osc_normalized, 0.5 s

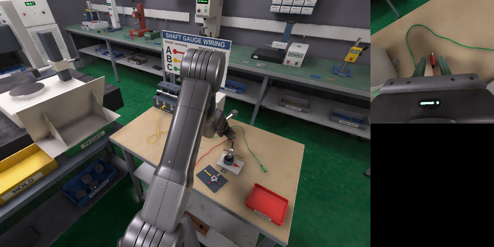R 480 -479 29, 10 -59 -80, -98 -18 0, 34. Base. Camera -87 -29 681, 73 -24 -64, -31 -95 0

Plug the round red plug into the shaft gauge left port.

[-0.003, -0.011, -0.064, 0.000, 0.000, 0.000, 0.38, 0.000, 0.000, 0.000]
